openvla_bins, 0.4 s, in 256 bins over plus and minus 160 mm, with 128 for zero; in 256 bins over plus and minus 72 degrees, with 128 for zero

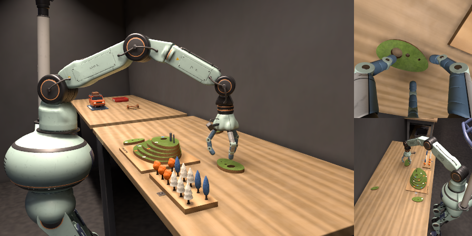R 183 128 1188, 3 98 19, -24 -18 95, 79, tips 0 -48 146, 41 24 146, -41 24 146. Base. Camera 397, -4 -98 -19

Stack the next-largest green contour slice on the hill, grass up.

129 154 133 128 128 128 117 128 134 128 122 124 128 134 124 128 128 128 128
